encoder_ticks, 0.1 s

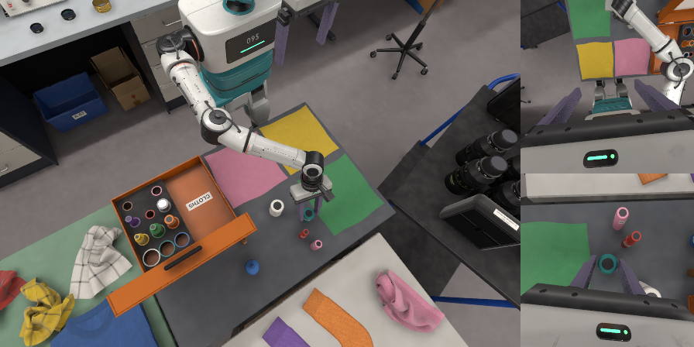R joints 90 9 -102 50 -101 70 60, 689 -119 898, 35 -9 -93, -26 -97 0, 53. L joints 151 -5 -113 45 -27 115 -128, 373 -9 1338, 0 0 -100, 0 -100 0, 128. Torso joints 362. Base. Camera 758 -439 1849, -29 26 -92, 58 81 5
3074,2154,890,2619,901,2841,2730,53,3770,1986,760,2559,1742,3361,595,128,362,0,0,2048

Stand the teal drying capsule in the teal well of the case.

3074,2154,890,2620,901,2841,2730,49,3770,1986,760,2559,1742,3361,595,128,362,0,0,2048
